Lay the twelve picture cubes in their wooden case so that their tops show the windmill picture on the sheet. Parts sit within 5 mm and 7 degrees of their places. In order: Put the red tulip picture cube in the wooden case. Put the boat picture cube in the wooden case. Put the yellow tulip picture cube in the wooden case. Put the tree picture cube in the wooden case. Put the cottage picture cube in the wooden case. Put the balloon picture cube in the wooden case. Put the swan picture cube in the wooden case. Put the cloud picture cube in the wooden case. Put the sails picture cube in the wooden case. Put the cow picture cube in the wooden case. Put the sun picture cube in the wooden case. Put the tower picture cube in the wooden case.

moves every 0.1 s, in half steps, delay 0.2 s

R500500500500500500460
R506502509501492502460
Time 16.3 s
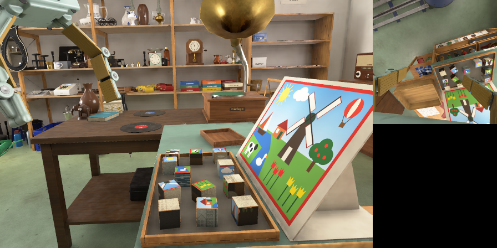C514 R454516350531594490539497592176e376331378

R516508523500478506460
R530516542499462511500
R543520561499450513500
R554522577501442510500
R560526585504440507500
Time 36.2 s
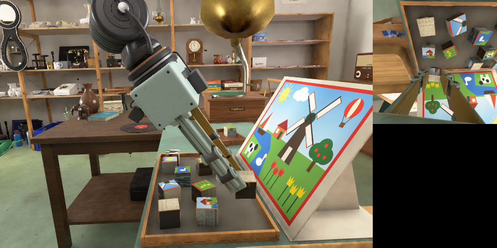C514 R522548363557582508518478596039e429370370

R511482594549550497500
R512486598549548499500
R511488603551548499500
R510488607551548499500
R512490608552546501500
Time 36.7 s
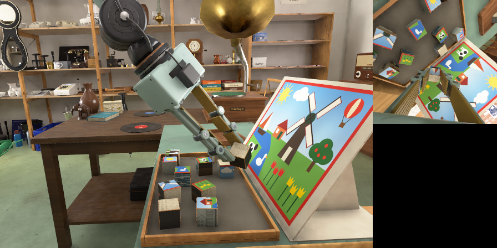C514 R524543389564576513557442558039e431368385

R513494610552546501500
R513496612552546501500
R511496613554544500500
R511500613554544502500
R513502612554542502500
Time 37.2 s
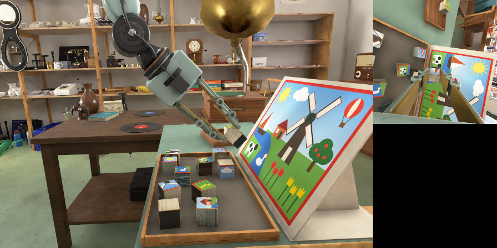C514 R527541418570569517571429496039e433370405

R513506612554542502500
R513508610556542502500
R510508609556542502500
R512512607556542502500
R511518603556542502500
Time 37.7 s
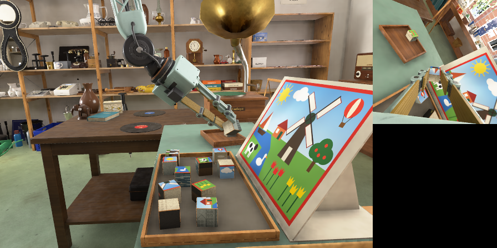C514 R531542448576562520558450436039e436377427

R511522594554540502500
R507522575548534500500
R504520555537526500500
R502514532525516500500
R500508515515510500500
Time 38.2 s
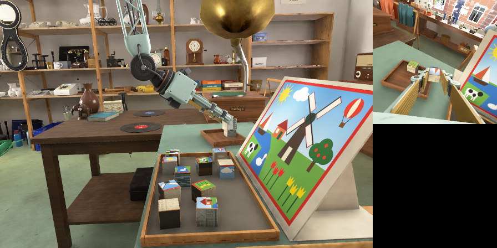C514 R533547472582554519529491405039e439387447

R499504504
R501502502
hold
R500500500
hold
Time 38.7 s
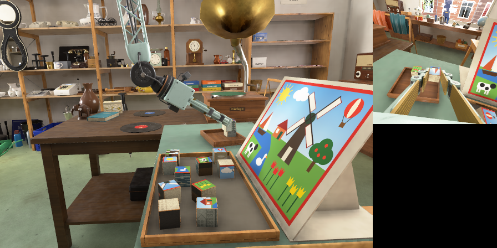C514 R534549475583553519522500403039e439389450

hold
hold
R499504502501500502500
R499508502
R499514502
R498518501
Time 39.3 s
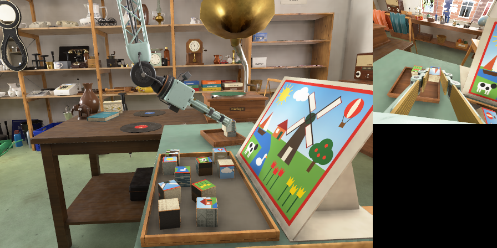C514 R533550476582554519522500403039e439389450

R500524500
R500526500
R500528500
R500526500
R499526498
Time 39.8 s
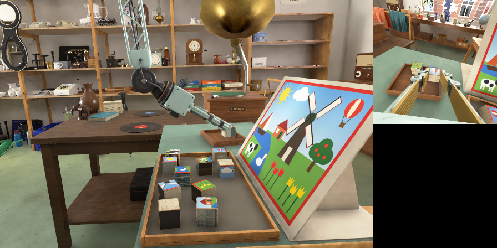C514 R533556476582553519523500403039e443395451

R499522498
R501514498
R501508498
R499506498
hold
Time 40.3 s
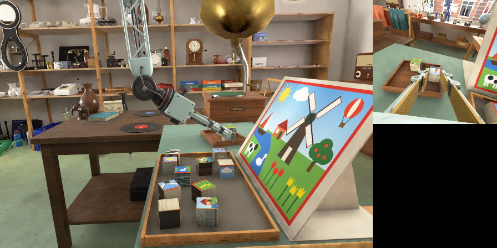C514 R533561475582553519522500403039e445399452

hold
hold
R500500500501500502515
hold
hold
hold
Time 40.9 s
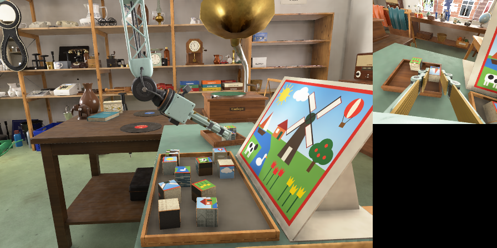C514 R533561475582554519522501403039e445399452

hold
hold
R499488498
R498466494
R492454471502494506500
R484460432506488513500
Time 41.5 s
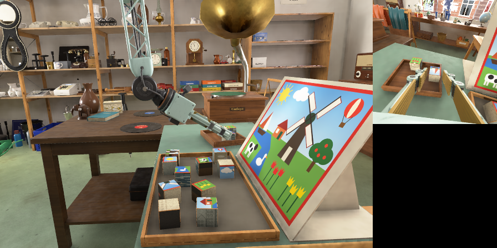C514 R533560475582554519522501403054e444397451

R478472394509486518500
R471480377508486521500
R468484372505486519500
R467486368503488518500
R467492368501488518500
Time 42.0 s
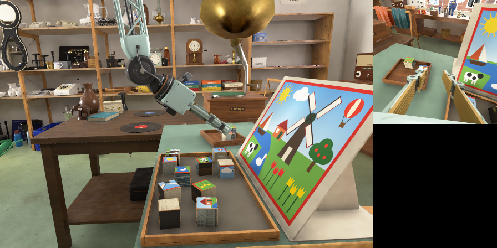C514 R528551453573562528530508405054e442382421

R467494370499490519500
R467496368496490518500
R467496368494490516500
R467498368491490515500
R467502368490490515500
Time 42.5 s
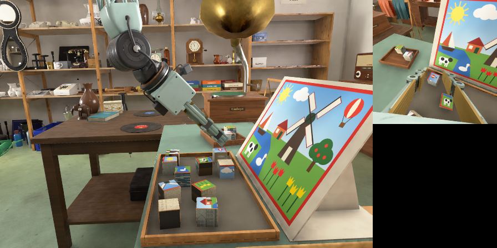C514 R519549418561571534538511408054e436373389

R464504367485488514500
R467508368481486513500
R471512382481488513500
R477514405481490513500
R485514436484490509500
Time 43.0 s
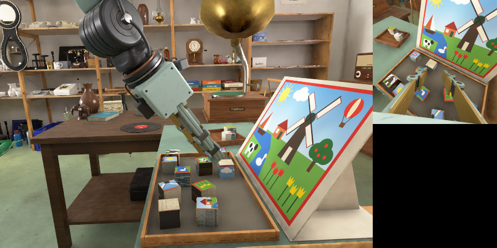C514 R510549384549581531547506412054e429370367

R492510463487494506500
R497508480493498504500
hold
hold
hold
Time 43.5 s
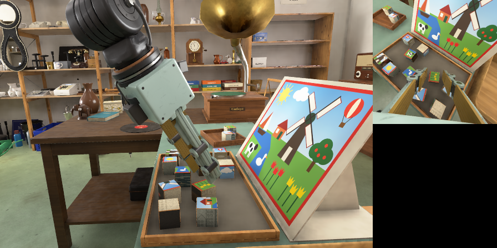C514 R507552372543586527553501415054e428370363

R500500500498500501500
R500500500
hold
hold
R499508502
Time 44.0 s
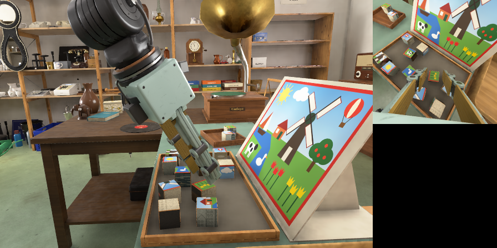C514 R507552372543587526553500415054e428370364

R499518502
R501528502
R500532500
R500528500500502500500
R500518500
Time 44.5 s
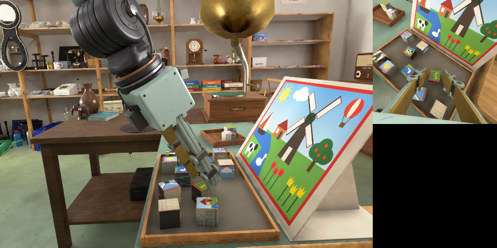C514 R507557372542587526553500415054e431374363

R498508501
hold
hold
hold
R500502500
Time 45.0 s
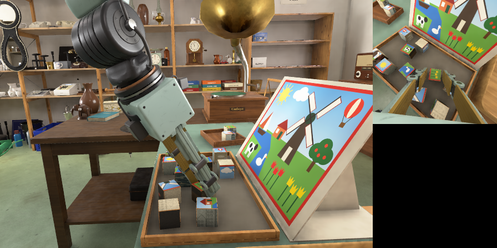C514 R507560372543587526552500414054e432375363

hold
R502500499500500500460
R500500500500500500460
R500500500500500500460
R500500500500500500460
R500500500500500500490
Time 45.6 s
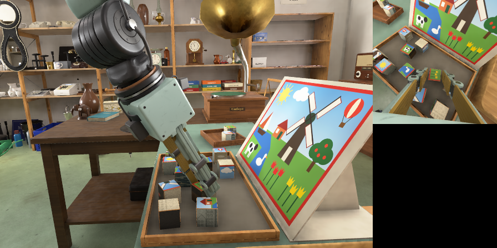C514 R507560372543587526552500414039e432376363

R500500500500500500490
R500496500500500500490
R500478500
R501458502
R503448520495510505500
R509448543492520508500
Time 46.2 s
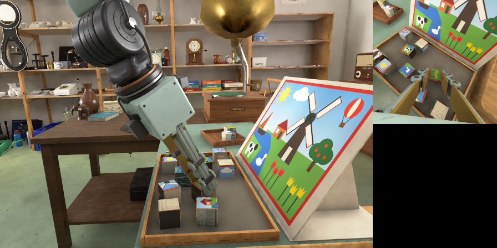C514 R507557372543587526552500414039e430372364

R513458565486526510500
R516466574486526510500
R517478572488522507500
R514486560487518506500
R515486556488516503500
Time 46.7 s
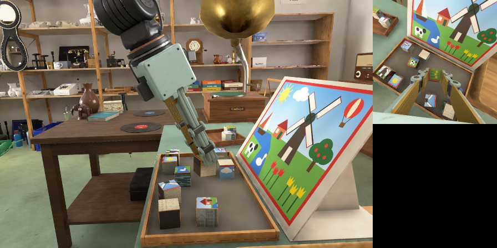C514 R510546386540591511535496406039e425362386

R516486562486516504500
R519486570482518503500
R523488587484524500500
R530484604485530498500
R539482616488534493500
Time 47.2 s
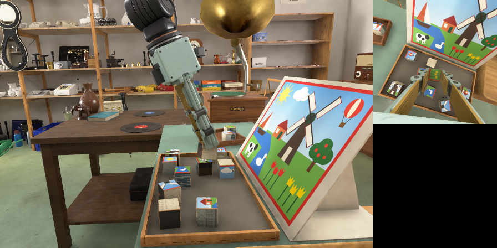C514 R514542403537592493519485403039e425362409

R532490622490536492500
R535490625491536488500
R535494625493538488500
R534496619494538487500
R532498612496536486500
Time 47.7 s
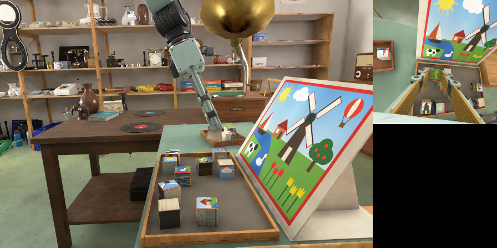C514 R522540434536589472486476404039e426370440

R528500604498534486500
R528502596500532485500
R526506588501530487500
R524506583501530487500
R523504577503530489500
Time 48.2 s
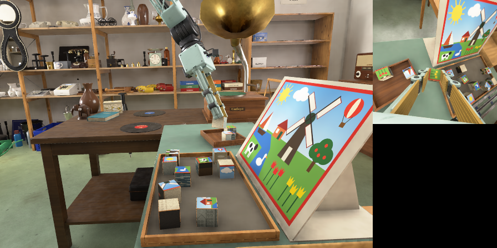C514 R529539463532585458452476416039e430384462

R522506575503530489500
R520506569505528488500
R520508567505526488500
R518508561506526490500
R518510559506526490500
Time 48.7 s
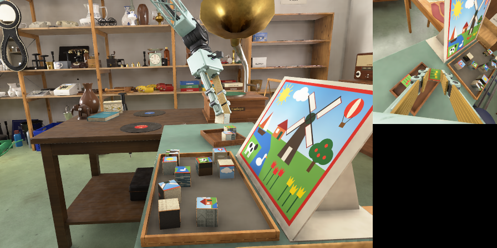C514 R535540483526583451428484433039e433399476

R517510556506526490500
R516510552506524492500
R517510549506524492500
R514512546506524492500
R513514542507524494500
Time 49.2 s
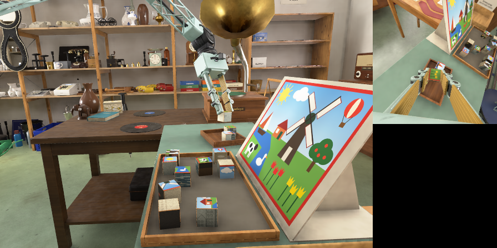C514 R539543499520584450412492453039e437415484

R515514540507524494500
R513514532505522495500
R508514523505516497500
R508510514503510497500
R504504507503506497500
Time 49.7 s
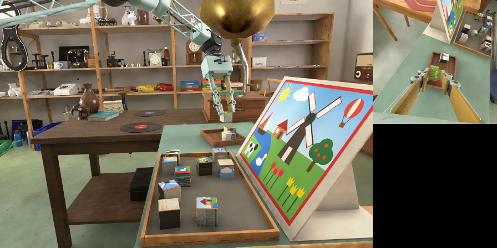C514 R542546509512586450404499474039e441431489

R501504504
hold
hold
hold
hold
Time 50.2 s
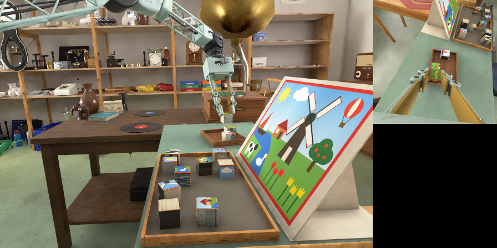C514 R543547511512587451403500477039e442433489

R499502498501502502500
R499506498
R500516500
R500520500
R499524498
R497524497
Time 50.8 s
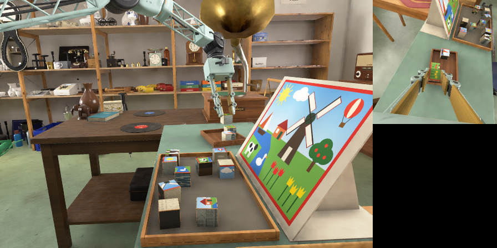C514 R543549511510587452402499478039e443435489

R497526497
R499528498
R501526502
R503522503
R503514503
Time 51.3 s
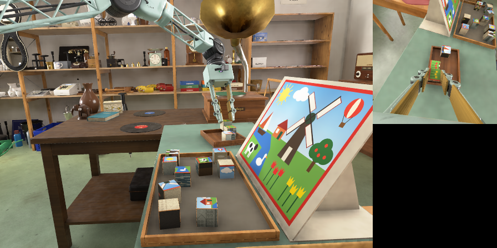C514 R542556510510587451402500478039e443439489

R501510504
R501504502
hold
hold
R500500500500500500515
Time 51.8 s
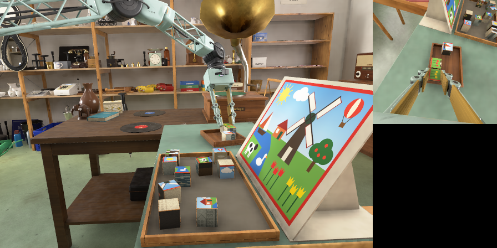C514 R543559511511587451402500478039e444441490

hold
hold
hold
hold
hold
hold
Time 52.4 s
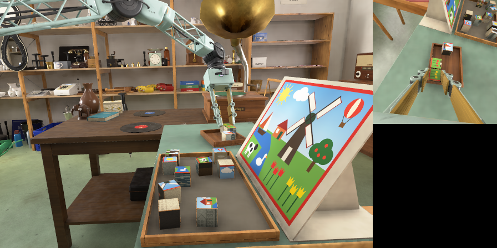C514 R543559511511587451402499478054e444441490

hold
R500486500
R500460500
R495448489498500499500
R488456470493498498500
R481470451491500496500
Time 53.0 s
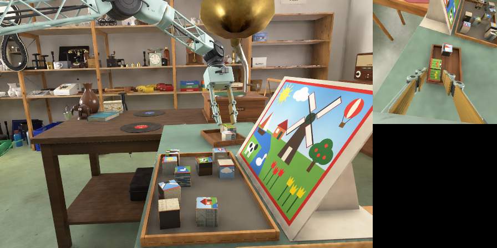C514 R543554511511587451402500478054e443436489

R478474440489500497500
R474478432489500497500
R470484427487500499500
R469484423487502499500
R470486419487502499500
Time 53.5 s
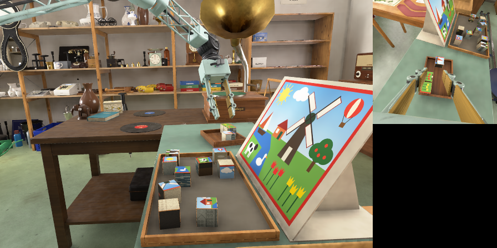C514 R537547496515582445403502477054e439418484

R469488415488502501500
R466490412488500501500
R467494407488502501500
R464494402488502501500
R463496400490502503500
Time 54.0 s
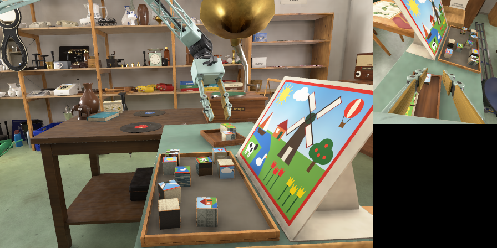C514 R529544473517576437403501476054e436405477

R461496394490502503500
R460498390490502503500
R459500385490502503500
R458498381492504502500
R457500379494504502500
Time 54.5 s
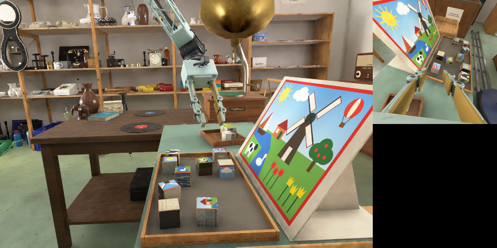C514 R519543445517571431403500475054e435394465

R457502377495504503500
R457504379495506503500
R457508379
R457508377496506501500
R457510377498508501500
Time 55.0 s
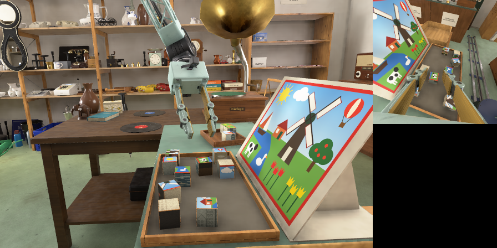C514 R507543413515568428403498478054e437385448

R457512379500508500500
R457516379502508501500
R457520379504508499500
R462522390504508499500
R468522411504508499500
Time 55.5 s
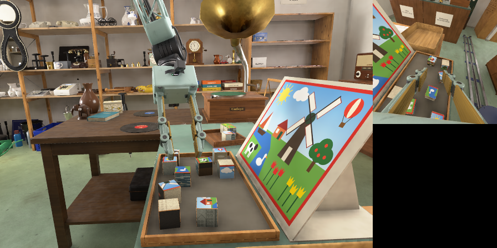C514 R496547381512569428402499483054e440381428

R478518440
R486514462500504500500
R493508481500502500500
hold
hold
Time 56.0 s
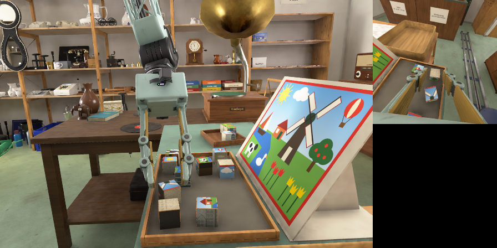C514 R489552362509571430401500487054e442381416

hold
hold
hold
R502510499
R504520499500502500500
R502534499
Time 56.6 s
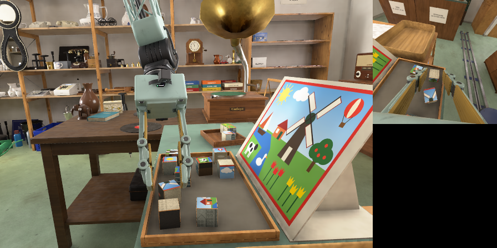C514 R489552362509571430401500487054e442382416

R500542500
R500536500
R500520500
R500508500
R501504502
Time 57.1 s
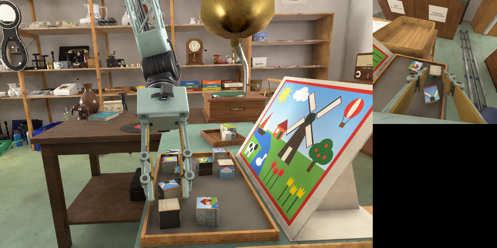C514 R490561362508570429401500488054e447389417

R500502500
hold
hold
R500500500500500500460
R500500500500500500460
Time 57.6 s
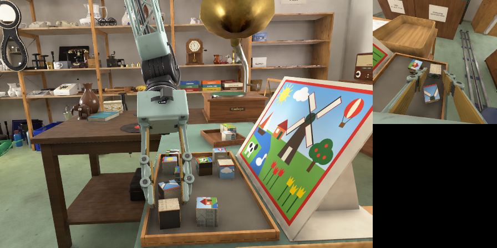C514 R490562362509571430401500488054e448389417

R500500500500500500460
R500500500500500500460
R500500500500500500460
hold
R500486500
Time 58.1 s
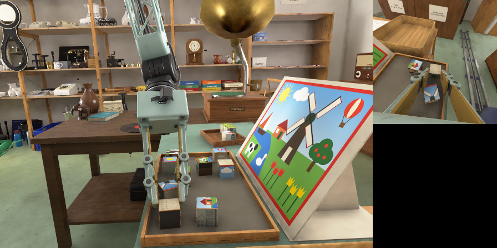C514 R490562362509571430401500488039e448389417

R500460500
R502440508499490504500
R503438520498474515500
R505448536495456526500
R509460549492444531500
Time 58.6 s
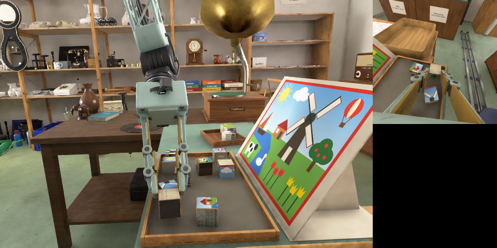C514 R490553363511571430402498482039e441380417

R512472561490440532500
R516478568488438532500
R517480572488438532500
R518482576488436532500
R519484578487436530500
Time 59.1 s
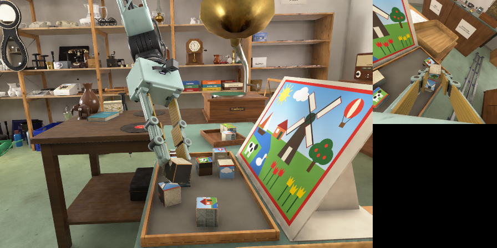C514 R493544378527570434430468437039e432372427

R519486580485436529500
R520488584485436529500
R521490586482436527500
R521492586482436526500
R521494586480436524500
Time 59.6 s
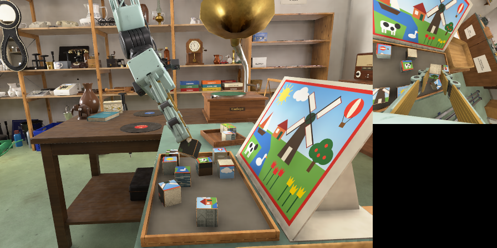C514 R498540400543571445488444418039e425367437

R523494587479436522500
R524494591477434523500
R524496591477434521500
R524496591476434519500
R526498590475434515500
